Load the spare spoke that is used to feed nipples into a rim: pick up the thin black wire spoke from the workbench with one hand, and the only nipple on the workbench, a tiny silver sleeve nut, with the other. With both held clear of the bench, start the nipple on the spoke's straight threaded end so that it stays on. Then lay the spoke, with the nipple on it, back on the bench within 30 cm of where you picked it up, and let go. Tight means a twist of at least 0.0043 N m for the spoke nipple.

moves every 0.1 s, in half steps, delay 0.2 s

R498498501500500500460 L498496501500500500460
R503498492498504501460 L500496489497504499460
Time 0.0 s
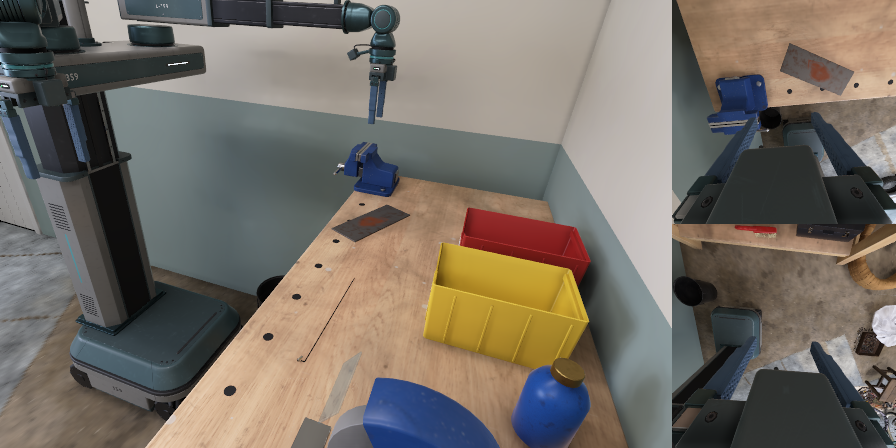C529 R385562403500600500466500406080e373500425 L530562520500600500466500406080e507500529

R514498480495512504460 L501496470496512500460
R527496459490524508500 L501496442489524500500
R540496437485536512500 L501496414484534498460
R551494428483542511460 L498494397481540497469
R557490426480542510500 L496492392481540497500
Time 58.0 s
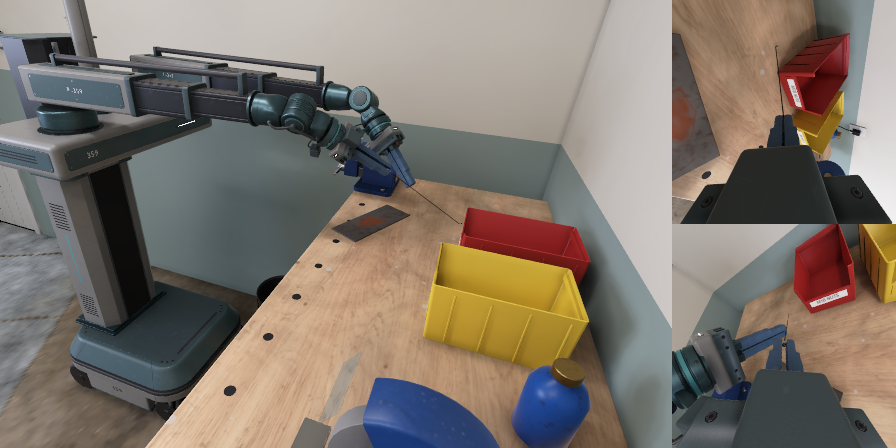C529 R534579463585552512467569435006e458546464 L550589467549568445552427455001e497546513

hold
hold
R498496501520510501500
R498496501541524505500
R498496501564540509500
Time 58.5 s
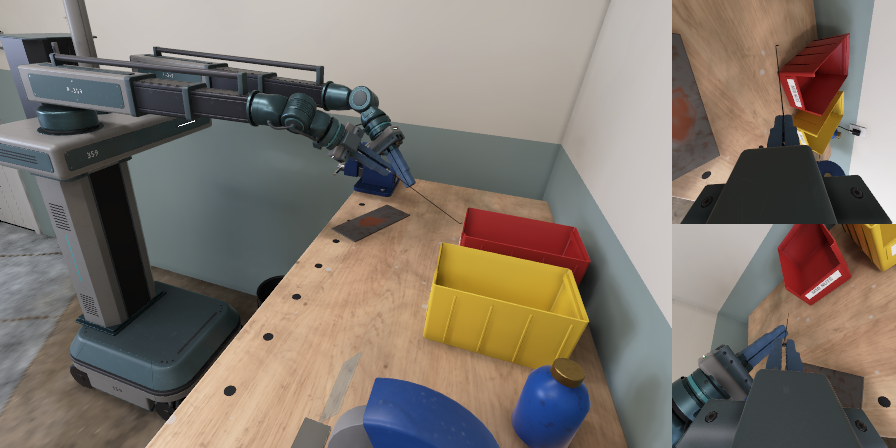C529 R534579463585552512457580458006e457546464 L550589467549568445552427455001e497546513

R499496503582550513500
R498496501591554514500
R498496501592556515500
R498496501594558515500
R498496501592558515500
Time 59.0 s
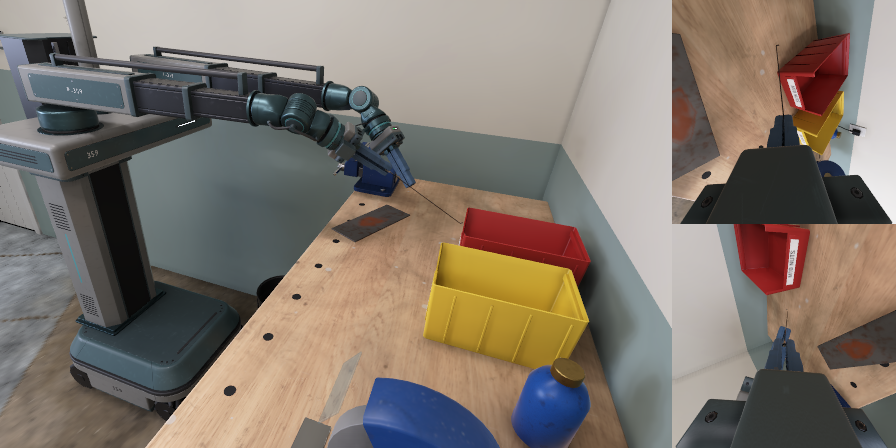C529 R534579463585552512449572548006e458546464 L550589467549568445552427455001e497546513

R498496501591556514500
R498496501589554512518
R498496501573544512500
R498496501552532507500
R498496501527518504500
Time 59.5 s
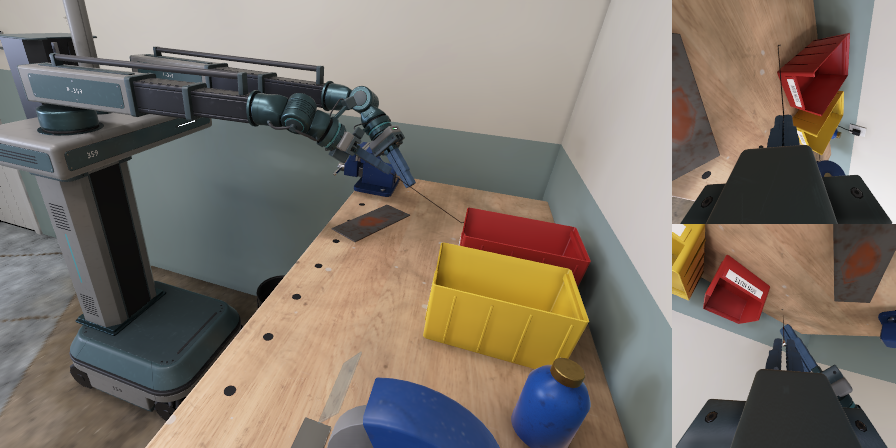C529 R534579463585552512480511597006e458546464 L550589467549568445552427455001e497546513

R498496501509506501500
L498496501499500498500
hold
hold
hold
hold
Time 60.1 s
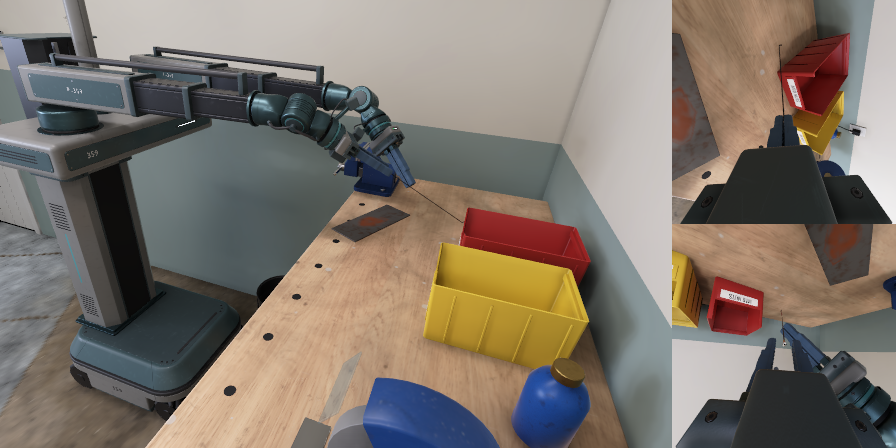C529 R534579463585552512487498599024e458546464 L550589467549568445552427455001e497546513

R482488498507504495504
R464476495515508490500 L499496503
R444462479523512487500 L504492505499502498500
R435454459530516484500 L511490511499504496500
R438458436529518486500 L521486515500508494500
R450466416523518489500 L530482521498512490500
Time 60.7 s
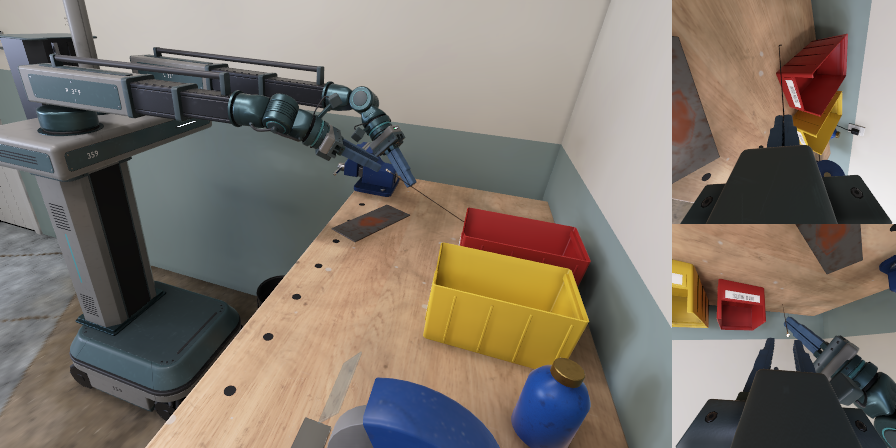C529 R523572458590541511495483598028e444546461 L551588468549567444549426455001e498546514

R456470410520518490500 L535480523499516487500
R455472408518518491500 L533478519500518485500
R452474409516518492500 L530476516502520482500
R450476410514518492500 L529476512503522480500
R448476411513520490500 L526478507504526477500
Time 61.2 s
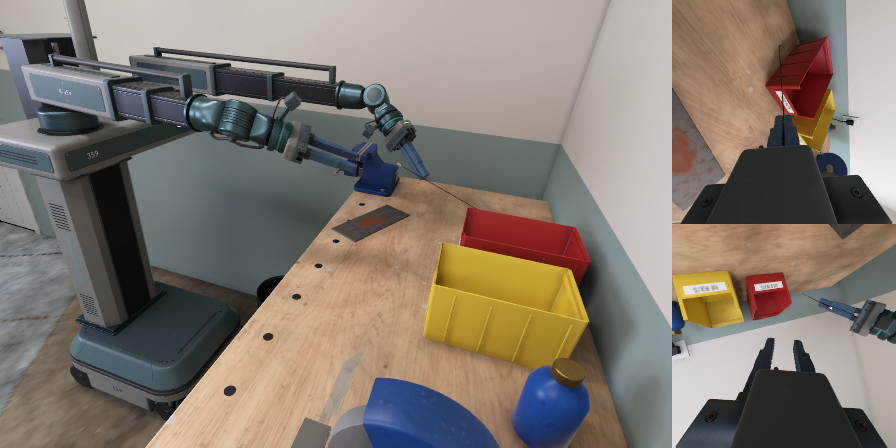C529 R508565432596529501510462592028e429546446 L561584473548559435529419448001e507546523

R444476412513520490500 L523478498507530474500
R440478414512518491500 L518478486511536468500
R437482417510518492500 L511478472513544463500
R440486429507516495500 L495482448517552457500
R445490442503514497500 L479488429520558451500
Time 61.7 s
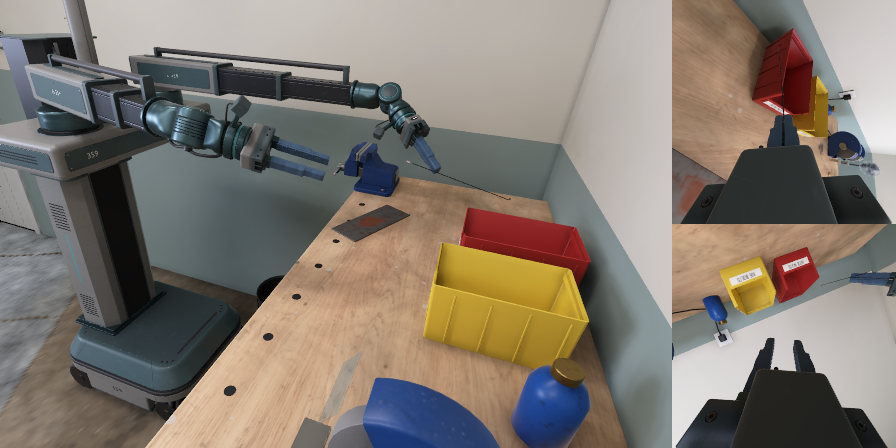C529 R494561410597522488521452585028e414546434 L567579470542552425491421440001e517546526

R457496461498510501500 L465494415520560453500
R469500480494506502500 L454498411519558456500
R480502497493502505500 L445504410517554461500
R487506505494500507500 L439506415516550464500
R492508514492500507500 L436508418513548467500
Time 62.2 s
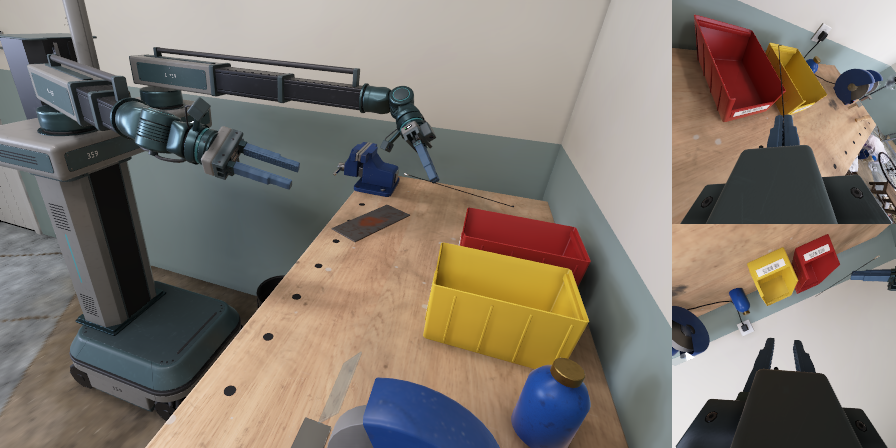C529 R483561401596522481528453584028e405546431 L556579447520552417430448451001e521546510

R497508519492498507500 L433510421512546471500
R500508522492496507500 L430512425513546473500
R503508525490496508500 L426514426511544474500
R505510528488496509500 L425514429510542477500
R506510532488494509500 L422516434508542477500
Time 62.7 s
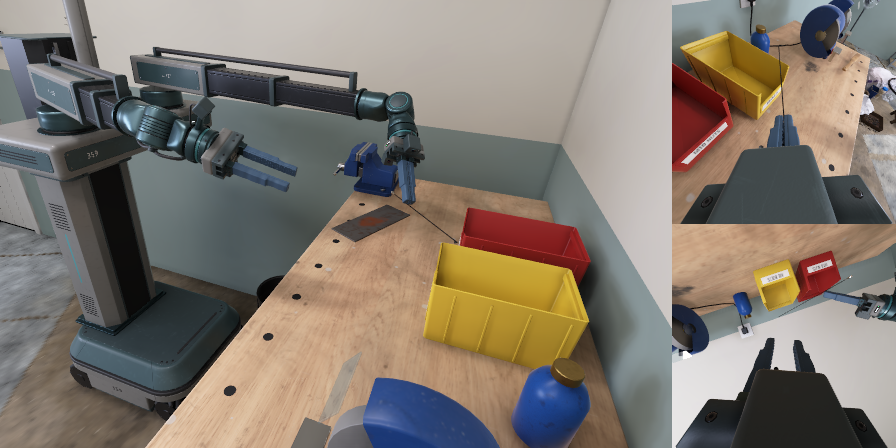C529 R483564406594528481529463588028e406546435 L535584423497560420403479488001e516546489

R507510534490494508500 L421516436509542479500
R507510534490494508500 L420516439510542481500
R506508532488494509500 L426514448508538482500
R507506528490494508500 L435512459507532484500
R504504520493496505500 L453506473505522491500
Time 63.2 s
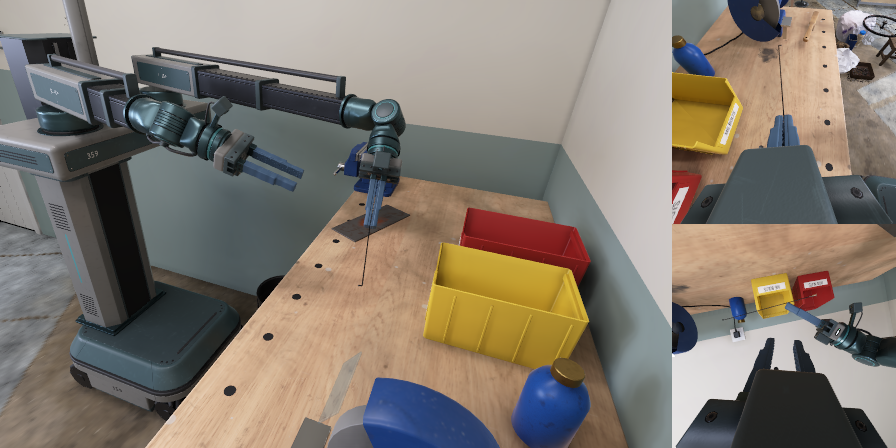C529 R485568414593533483527473593028e408546441 L516589408481568429402496522001e508546468

R503502512497498503500 L472502483502512495500
R501498508498498501500 L487498494501506497500
L496496500
hold
hold
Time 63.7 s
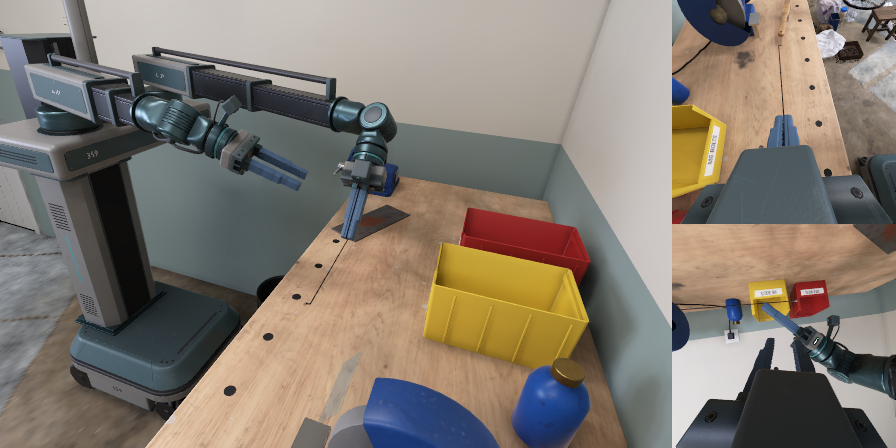C529 R486569417592535484525477594028e409546443 L509591403476571433406500533001e504546461

hold
hold
hold
L500496504
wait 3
R499500503 L499498503
R499510503e502514499 L499508503e502514499
R499524503e500528500 L498522501e502528499
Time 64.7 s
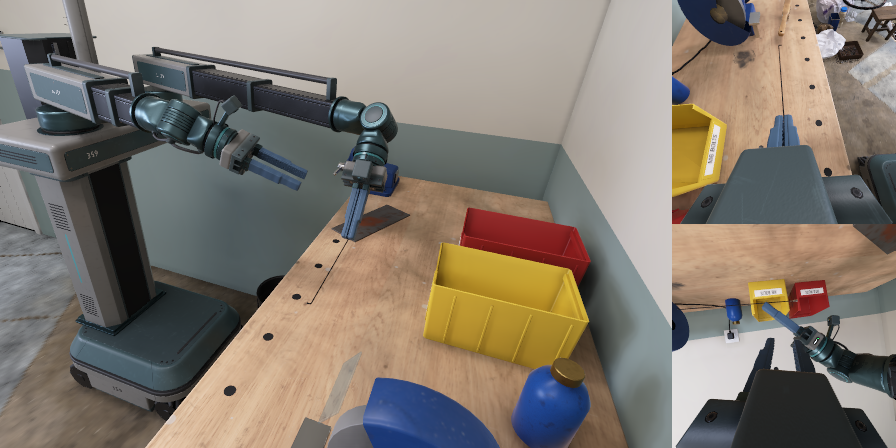C529 R486569417592535484525477594028e409546443 L509591404477571433406500533001e504546462

R499538503e502538499 L498536501e501538497
R499548503e502544499 L498546501e500544496
R498554501e504544499 L499552503e500544494
R498550501e504544499 L499550503e500544496
R497546503e502542499 L499548503e501542497
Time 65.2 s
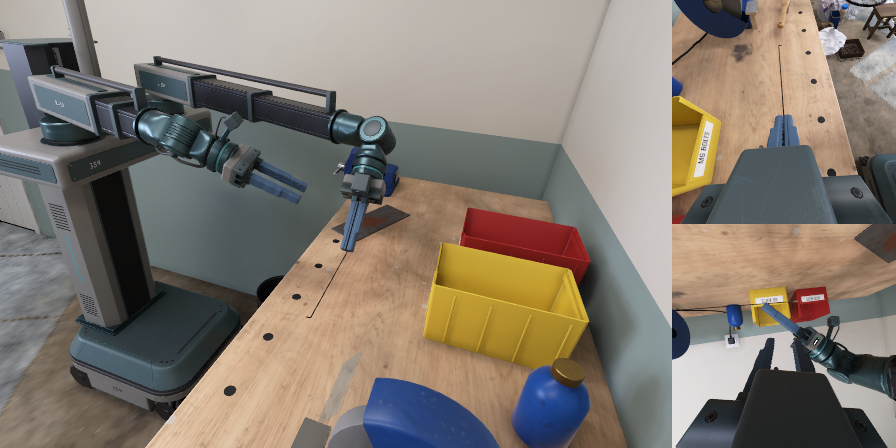C529 R486579417592536484525477594028e409557442 L509601403477571434406500533001e504557461

R497546503e502542499 L499546503e501542497
R499544503e502542499 L498544501e502542499
R498544501e502542499 L498544501e502542499
R498544501e502542499 L499544503e502542499
R499542503e502542499 L499542503e501542502
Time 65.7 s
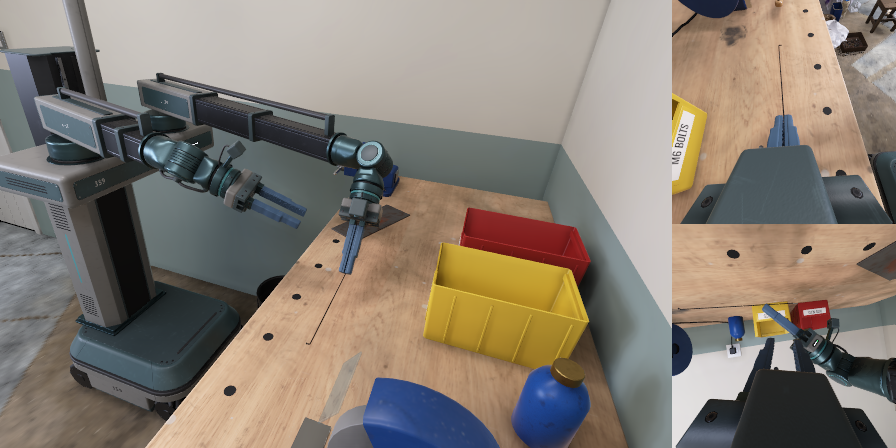C529 R486593417592537484526478594028e409569443 L509615403477572434406500533001e504569461

R499534503e500542500 L499534503e502542506
R499520503e498530501 L499520503e502530506
hold
hold
hold
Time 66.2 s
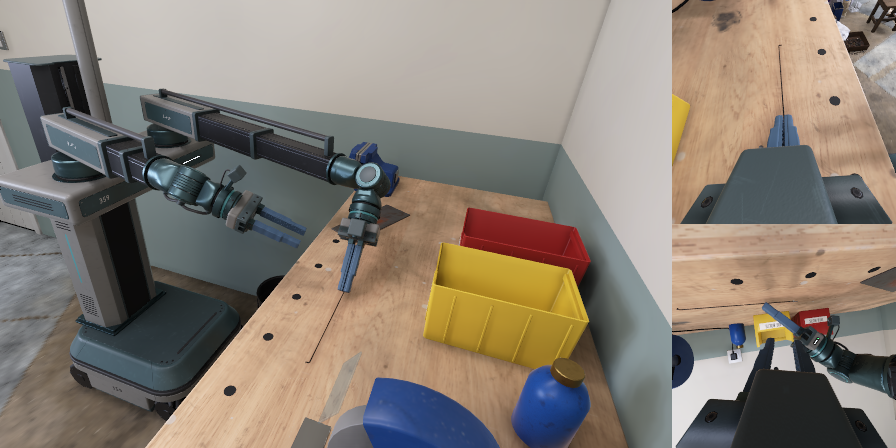C529 R486601417592535484525477594028e409578443 L509623404476571433406500533001e504578462

hold
R498498501 L498496501
R498500501 L498498501
R499502503 L498502501
R499504503 L499504503
R499504503 L499502503
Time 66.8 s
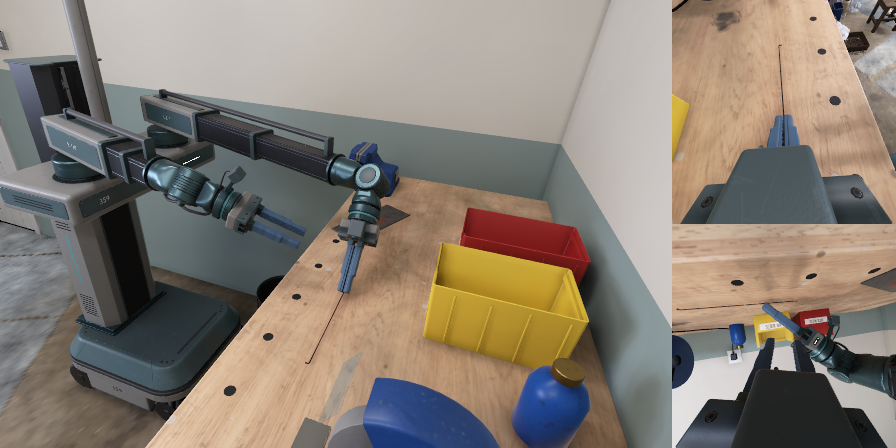C529 R486601417592535484525477594028e409579443 L509623404477571433406500533001e504579462

R498504501 L499502503
R498506501 L498504501
R499506503 L500506500
R499496503e502498499 L499496503e502498499
R500492500
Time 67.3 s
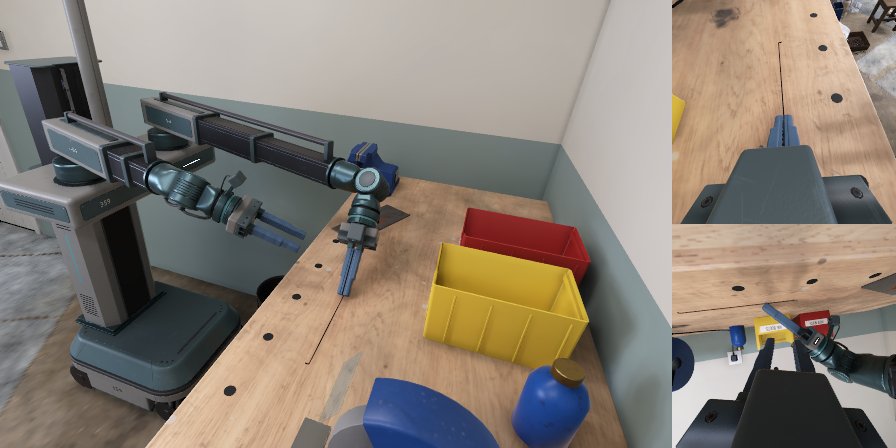C529 R486603417592535484525477594028e409581443 L509625404476570433406500533001e504581462

L498494501
hold
hold
L499496503500500500523
hold
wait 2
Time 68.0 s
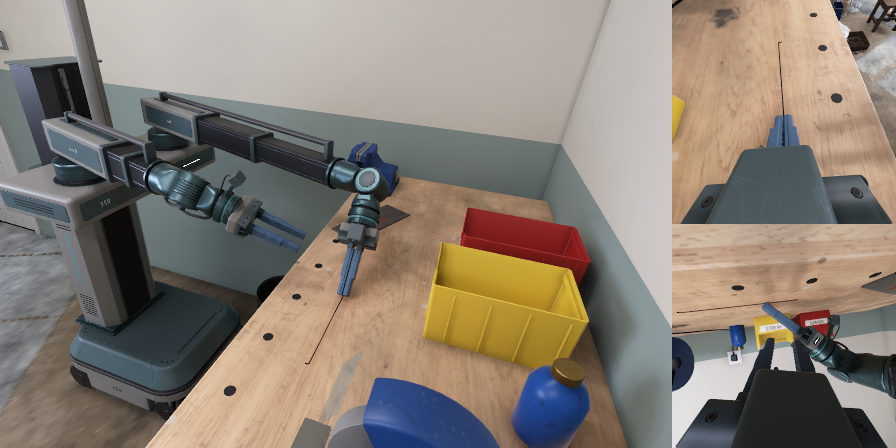C529 R486603417592535484525477594028e409580443 L509625404476570433406500533001e504580462

hold
hold
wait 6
R499494503 L498492501
R499482503e502486499 L498480501e499486498
R498466501e502470499 L498466501e501470497
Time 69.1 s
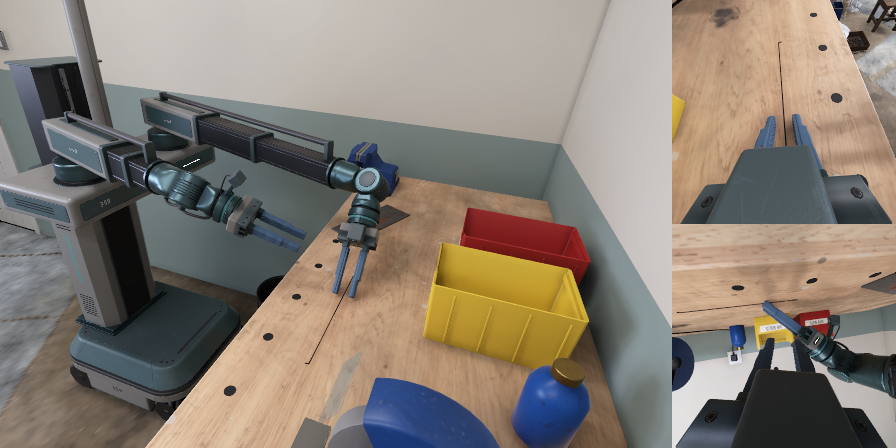C529 R486603417592535484525477594028e409580443 L509625404476570433406500533024e504580462

R498452501e500460500 L498450501e501460502
R499442503e498456501 L499440503e502456506
R499442503e498456501 L499440503e502456506
R499444503e500456500 L499444503e501456502
R498448501e500458500 L498446501e502458499
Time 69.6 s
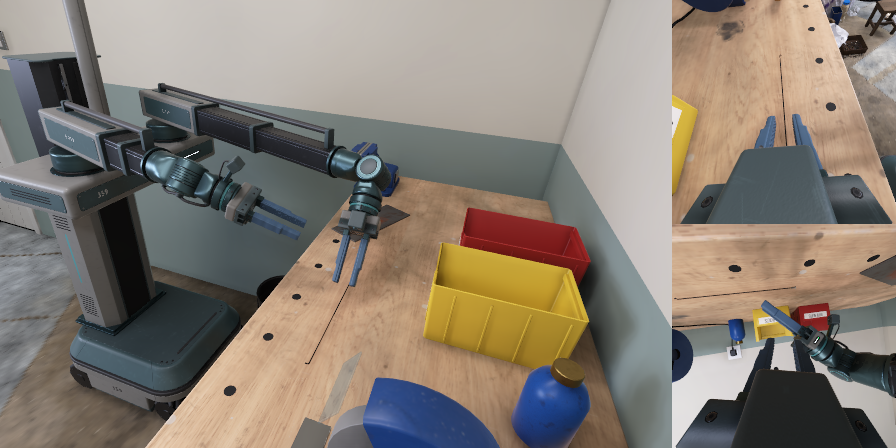C529 R486591417593534484525477594028e409570443 L509613404476569432406500533024e504570463

R498450501e500458500 L499448503e502458499
R498456501e502458499 L499454503e500458496
R499470503e504466499 L499468503e500466494
hold
hold
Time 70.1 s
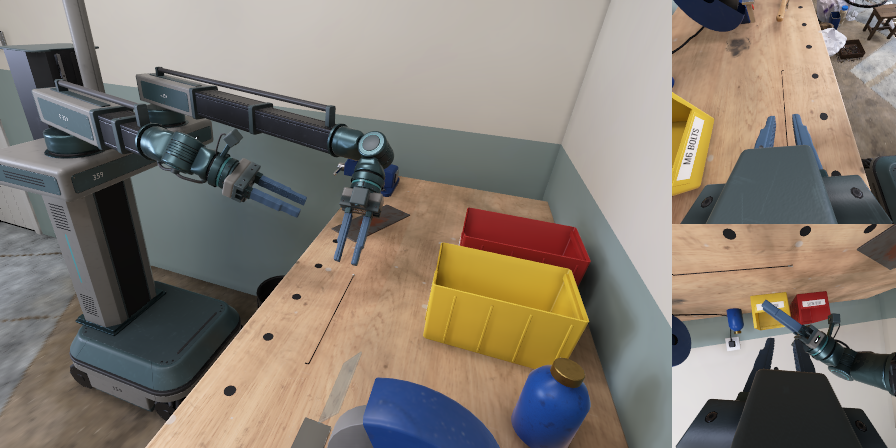C529 R486580417592535484525477594028e409558442 L509602404476570433406500533024e504558462

hold
hold
hold
hold
hold
